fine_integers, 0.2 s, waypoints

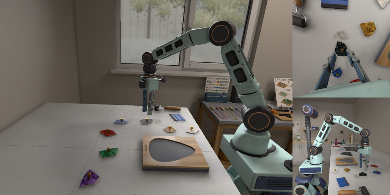R 467 -260 76, 1 1 -100, -51 86 0, 42. Base. Camera 502 670 450, -3 -95 -31, -100 1 4
46670,-25967,7638,-8194,30200,90,4242,0,0,0

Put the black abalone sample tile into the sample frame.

46667,-25726,6027,-8191,30203,96,4241,-22,-13,0
